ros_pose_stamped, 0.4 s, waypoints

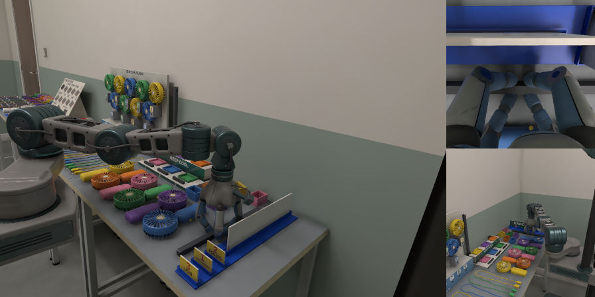R 460 -286 17, 0 0 -100, -74 67 0, 22, tips 0 -20 157, 21 0 157, 0 21 157, -21 0 157. Base. Camera -7 -760 464, 67 68 -30, 73 -68 7
pose: {position: {x: 0.4597, y: -0.2859, z: 0.0173}, orientation: {x: -0.406, y: 0.914, z: -0.002, w: 0.000}}
gripper: {position: 0.0219}
thumb: {thumb_x: 0.0000, thumb_y: -0.0204, thumb_z: 0.1568}
index: {index_x: 0.0206, index_y: 0.0000, index_z: 0.1566}
middle: {middle_x: 0.0000, middle_y: 0.0205, middle_z: 0.1569}
ring: {ring_x: -0.0206, ring_y: 0.0000, ring_z: 0.1569}
base: {forward: 0.0000, left: 0.0000, turn_left: 0.000}

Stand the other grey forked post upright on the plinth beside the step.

pose: {position: {x: 0.4604, y: -0.2854, z: 0.0209}, orientation: {x: -0.407, y: 0.914, z: -0.003, w: 0.000}}
gripper: {position: 0.0057}
thumb: {thumb_x: 0.0000, thumb_y: 0.0075, thumb_z: 0.1387}
index: {index_x: -0.0194, index_y: 0.0000, index_z: 0.1276}
middle: {middle_x: 0.0000, middle_y: -0.0203, middle_z: 0.1265}
ring: {ring_x: 0.0194, ring_y: 0.0000, ring_z: 0.1269}
